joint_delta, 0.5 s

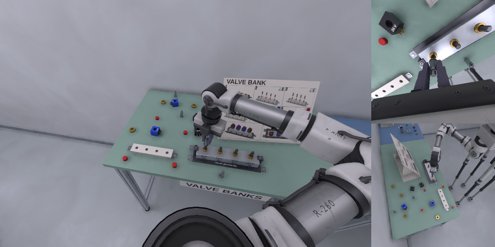R joints 62 100 -90 123 -81 85 -100, 644 1 114, 0 0 -100, -34 -94 0, 15. Torso joints 671. Base. Camera 249 15 613, 68 13 -72, 19 -98 0

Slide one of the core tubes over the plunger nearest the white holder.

R496481463503463479506494
